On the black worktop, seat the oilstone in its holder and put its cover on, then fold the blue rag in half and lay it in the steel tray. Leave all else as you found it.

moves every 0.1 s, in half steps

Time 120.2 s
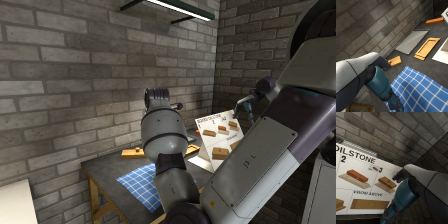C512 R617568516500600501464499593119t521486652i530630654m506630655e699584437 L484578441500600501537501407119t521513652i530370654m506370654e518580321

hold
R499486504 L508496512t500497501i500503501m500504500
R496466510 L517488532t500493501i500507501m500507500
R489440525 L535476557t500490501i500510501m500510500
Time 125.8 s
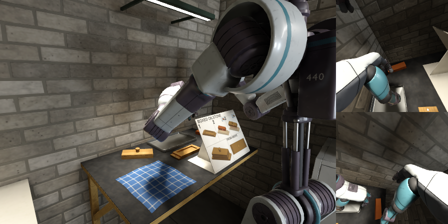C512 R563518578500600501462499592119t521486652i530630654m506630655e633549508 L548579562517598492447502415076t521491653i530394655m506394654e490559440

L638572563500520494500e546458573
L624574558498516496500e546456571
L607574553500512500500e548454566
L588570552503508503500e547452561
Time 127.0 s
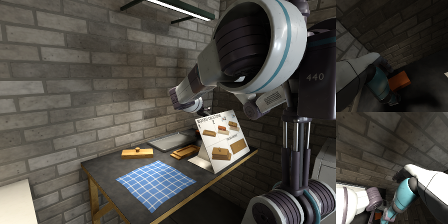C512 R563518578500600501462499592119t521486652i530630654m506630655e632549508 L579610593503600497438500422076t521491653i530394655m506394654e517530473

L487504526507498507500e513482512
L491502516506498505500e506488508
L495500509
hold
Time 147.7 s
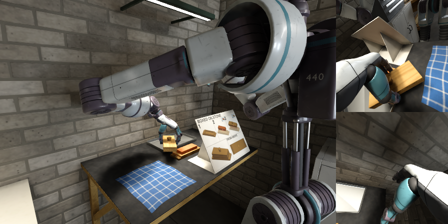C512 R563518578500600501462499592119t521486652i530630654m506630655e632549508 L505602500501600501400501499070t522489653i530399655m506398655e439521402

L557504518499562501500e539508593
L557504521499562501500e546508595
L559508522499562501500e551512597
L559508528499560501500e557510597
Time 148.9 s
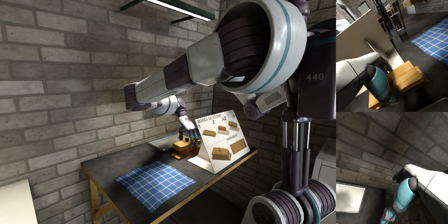C512 R562518578500600501461499592119t521486652i530630654m506630655e632549508 L532609513500600500432500573070t522489653i530399655m506398655e465527443

hold
hold
hold
L500500503
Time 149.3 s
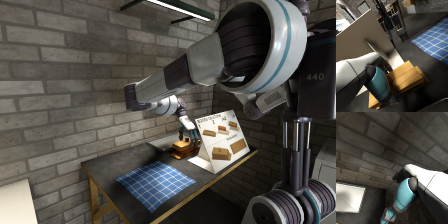C512 R563518578500600501462499592119t521486652i530630654m506630655e632549508 L532609514500600500432500573070t522489653i530399655m506398655e465527443

hold
hold
L501498499
hold
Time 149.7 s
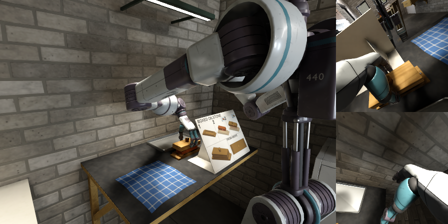C512 R563518578500600501462499592119t521486652i530630654m506630655e632549508 L532609514500600500432500573070t522489653i530399655m506398655e465527443

L501502496501500499500
L503508491503502497500
L503512491503502497500
L501516496
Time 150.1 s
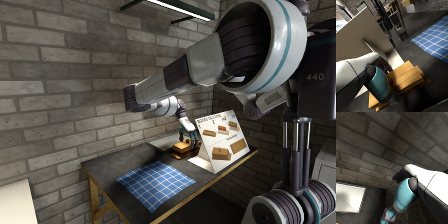C512 R563518578500600501462499592119t521486652i530630654m506630655e632549508 L533611512502600501432500574070t522489653i530399655m506398655e465528442

L501518499
L501518499
L500516500
L500516500
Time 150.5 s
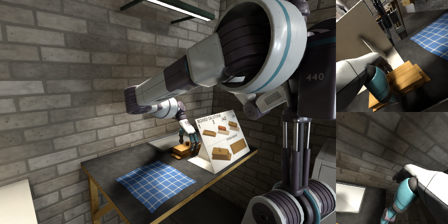C512 R563518578500600501462499592119t521486652i530630654m506630655e632549508 L533615512502600501432500574070t521489653i530399655m506398655e466530441

L500514500
hold
hold
hold
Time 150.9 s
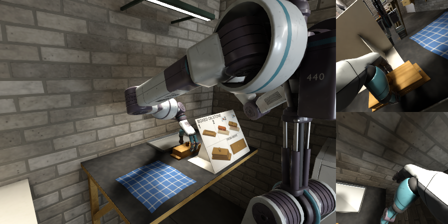C512 R563518578500600501462499592119t521486652i530630654m506630655e632549508 L533616512502600501432500574070t521489653i530399655m506399655e466531441

R500498500 Lt501488499i499507499m500504499
R500496500 Lt501500500i500501500m500501500
L500502500t500501500i500499500m500499500
R500496500 L500500500
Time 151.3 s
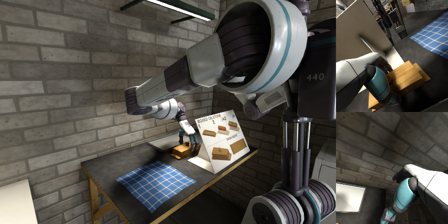C512 R563518578500600501462499592119t521486652i530630654m506630655e632549508 L533616512502600501432500574074t522492653i530398655m506398655e466531441

R500496500 L500498500t500499500i500499500m500499500
R499496499 L500494500t499500500i500498500m500498500
R487502485 L499478499500496500500t500504500i500494500m500494500e489484498
R472504468 L496456499500488500500t500507500i500491500m500491500
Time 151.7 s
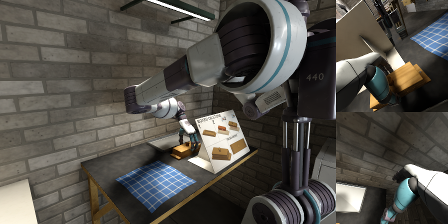C512 R561518576499600500462499592119t521486652i530630654m506630655e632549508 L533613512502600501431500572080t521494653i530394655m506394655e465530441

R453504445e488504495 L491434495501472501500t500509500i500490500m500490500
R439500427e492498500 L485422486501454501500t500504500
R431500416e492490506 L482420478501444499500
R426500412e488486508 L482428472500440497500t500498500
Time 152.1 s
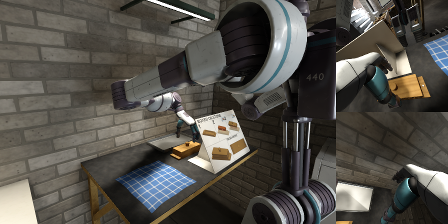C512 R548518561500600501462499592119t521486652i530630654m506630655e629549508 L530597509500600502411499545094t521500653i530386655m506386655e455523432

R425498413e496470519 L481432468500438497500
R425498413e505452530 L480434465501438499500
R428500413e505442535 L479438461501438499500
R428500411e494438533 L481440455500440497500
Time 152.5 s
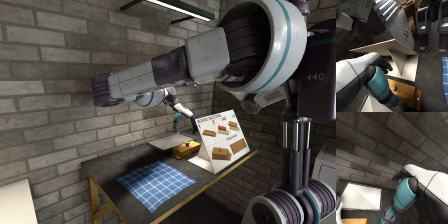C512 R532518542500600501462499592119t521486652i530630654m506630655e629540513 L526584502499600502400499502093t521499653i530386655m506385655e442517413

R431500416e483440527 L481442453500440497500
R437498427e475446521 L481444450501438499500
R453500445e476460514 L481450444500438500500
R469498463e481474509 L481452438500440500500
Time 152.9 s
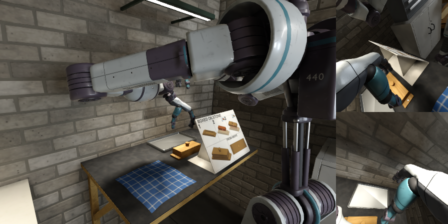C512 R520518528500600501462499592119t521486652i530630654m506630655e625529518 L521572491498600502409499459093t521499653i530386655m506385655e433508393

R485498484e489486503 L479456429501448499500
L479464417501460499500
R500498500500500500500 L482480426500478500500
L490498444499492499500
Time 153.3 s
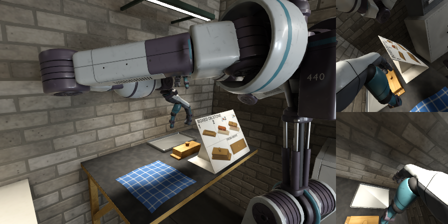C512 R519518526500600501461499592119t521486652i530630654m506630655e624528518 L517566475498600502422500438093t521499653i530386655m506385655e429501370

L493506472
L496504493
hold
L501500501
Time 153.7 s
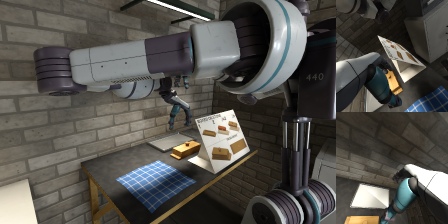C512 R519518527500600501461499592119t521486652i530630654m506630655e624528518 L517566473499600502422500438093t521499653i530385655m506385655e429500366

hold
hold
R500500497 L500500497
R499500499
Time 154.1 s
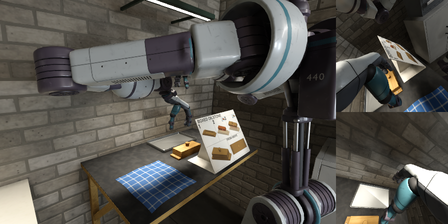C512 R519518526500600501461499592119t521486652i530630654m506630655e624528518 L517566473499600502422500438093t521499653i530385655m506385655e429500366

hold
R500500500
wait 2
B498502502
B493508509
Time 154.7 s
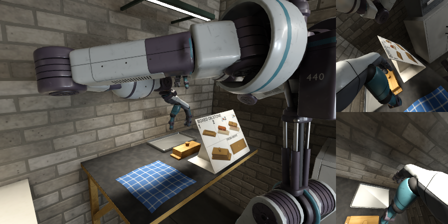C512 R519518526500600501461499592119t521486652i530630654m506630655e623528518 L517566472499600502422500438093t521499653i530385655m506385655e429500366

B486516519
B479523527
L493498487 B474528533
B471531536
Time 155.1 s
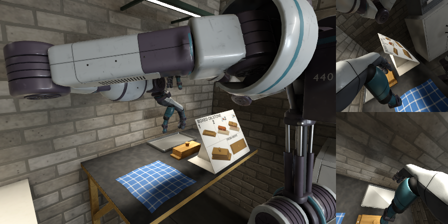C512 R505518510500600500455500589119t521486652i530630654m506630655e609528509 L506566456499600501426500432093t521499653i530385655m506385655e426500343

B472530535
B476526530
B482520523
B489512514
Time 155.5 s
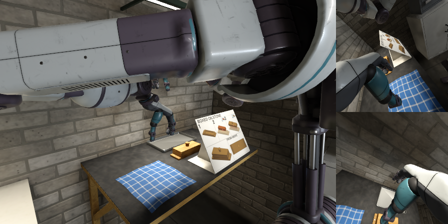C512 R488517485500600501447499585119t521486652i530630654m506630655e592527496 L494566432499600502433501426093t521499653i530385655m506385655e425500314

hold
hold
hold
hold
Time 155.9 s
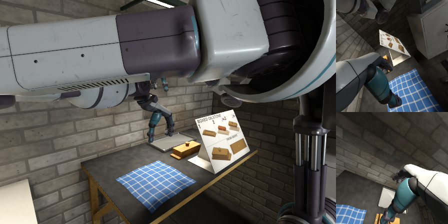C512 R487518485500600501446499584119t521486652i530630654m506630655e591528494 L494566431499600501433500425093t521499653i530385655m506385655e425500311

hold
hold
hold
hold
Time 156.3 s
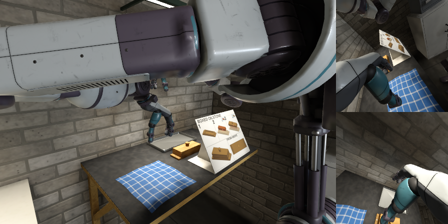C512 R486518484500600501446499584119t521486652i530630654m506630655e591528494 L493566431499600502433500425093t521499653i530385655m506385655e425500311

hold
hold
R516500481t500501500i500499500m500499500e518480514 L493514498500498500500t500499500m500501500
R534502459t500504501i500496501m500495500e536462528 L485528494500492500500t500495500i500503500m500504500
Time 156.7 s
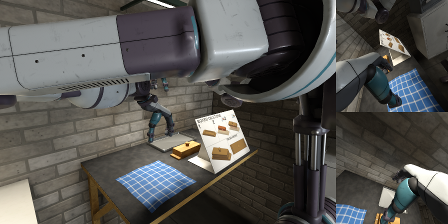C512 R488518483500600501446499584119t521487652i530629654m506630654e592526495 L493567431499600501434500425093t521499653i530385655m506386655e425500311

R557506437t500507501i500493501m500492500e551446537 L477540493500480500500t500492500i500507500m500508500
R572516420t500509501i500491501m500490500e556442538 L472546493501468502500t500490500i500510500m500510500
R582528413t500511500i500490500m500489500e555448533 L468542497503460500500t500489500i500511500m500511500
R585540413t500511500i500490500m500489500e552456526 L466538498503456500500t500489500i500511500m500511500
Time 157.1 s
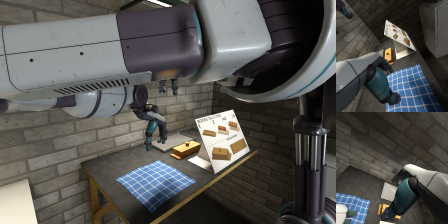C512 R501521468499600502446498584102t522497653i530619655m506619654e603515503 L487576430499600501450501413072t521488653i530395655m506396655e427501305

R580562420499496498500t500511500i500490500m500489500e559450525 L465536497501452502500t500490500i500511500m500511500
R574576429499492498500t500511500i500489500m500489500e562432526 L463534498501452502500t500491500i500511500m500506500
R567594442498488497500t500511500i500489500m500489500e563426523 L465534497503452500500t500493500i500505500m500506500
R556608455496488498500t500511500i500490500m500489500e554438519 L465536494503452500500t500498500i500504500m500504500
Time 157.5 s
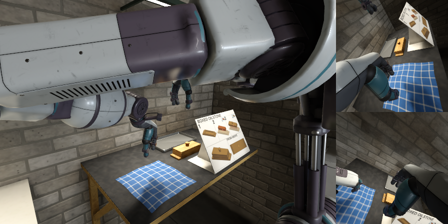C512 R516537453499600503442497581074t522510653i530605655m506605654e615503508 L480584429499600501482501402050t521477653i530408655m506406655e428503301

R544618469497488500500t500511500i500490500m500489500e546486508 L468534491502452503500t500498500
R533626480497488500500t500510500i500489500m500489500e543540497 L469536489502452503500i500504499m500501499
R520630490497488500500t500509500i500495500m500495500e541566491 L471538485501452502500t500491499i500507499m500503499
R510628497498488501500t500502500i500495500m500495500e539566488 L474538482501452502500t500499500i500499500m500501500
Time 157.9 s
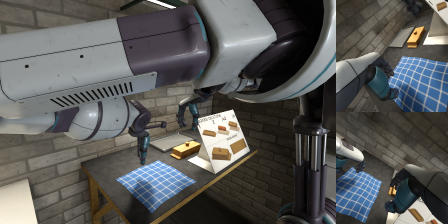C512 R523562448499600501435498576050t522523653i530593655m506593654e624507508 L473591427499600501517501401043t521474653i530412654m506410654e429507299

R501628504500488500500t500502500m500498500e532564486 L480538480501452502500i500498500
R490628510500492500500i500496500e522562483 L485538476501452502500m500499500
R476626518t500510498i500492498m500496499e508558481 L489540476501452502500i500499500m500499500
R464622522t500502500i500500499m500499500e499562478 L493544475501452502500
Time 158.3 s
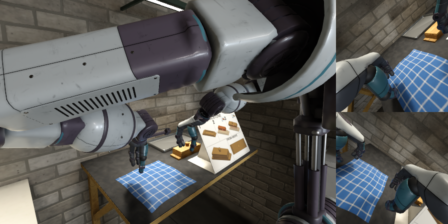C512 R521589450499600501431499572043t522526653i530588655m506590654e628519505 L470600422499600501549502413044t521474653i530410654m506410654e431513299

R452612526i500502500e491568474 L496552475501458502500
R447598525m500502501e480560477 L500554477500468500500
R454572522m500501500e478538484 L501546484500480500500
R468550514t500499500 L501536492
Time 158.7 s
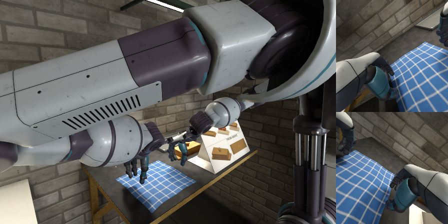C512 R512610455500600501431499572044t522526653i530590654m506590655e624531500 L470610417499600501569501427045t521475653i530410654m506410654e432520301

R483522508 L500518497
R494508499
L502500499
hold
